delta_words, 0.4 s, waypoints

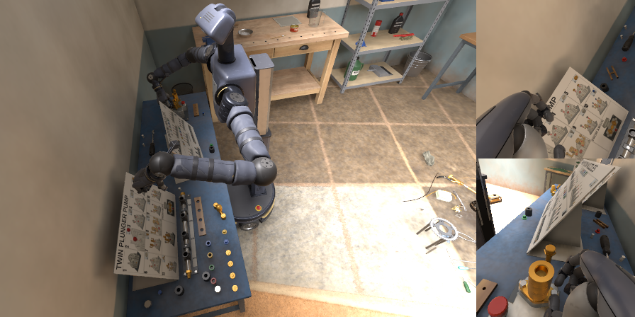R -480 965 1262, 44 90 1, 13 -5 -99, 5, tips 18 33 106, 19 61 107, 6 43 74, -10 40 66, -22 39 59. L -334 706 449, 0 100 0, 96 0 -29, 23, tips 17 -21 106, 16 -73 108, 6 -44 74, -10 -40 66, -21 -39 60. Base. Camera 1860, -3 77 63, 100 4 0

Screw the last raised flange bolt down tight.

R right 1 cw 8 open 2t500499501i500502501m500500500r500500500l500500500 L right 0 open 1t500500500i500500500m500500500r500500500l500500500 B500500500
